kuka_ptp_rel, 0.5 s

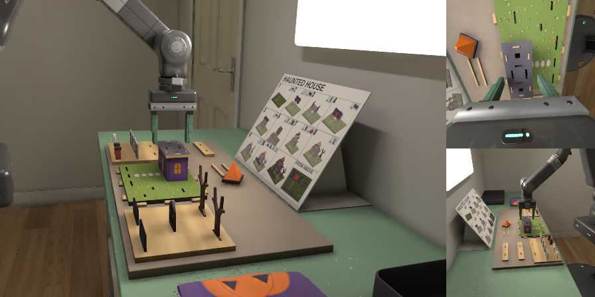R joints 8 41 90 0 49 92, 532 -129 116, -1 0 -100, -99 17 1, 71. Torso joints 477. Base. Camera 165 -1072 366, 46 85 -26, 88 -47 4

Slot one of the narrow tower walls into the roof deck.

PTP_REL {A1 -11.55, A2 -2.39, A3 5.48, A4 -0.08, A5 -3.09, A6 11.64}
GRIP(11.6)
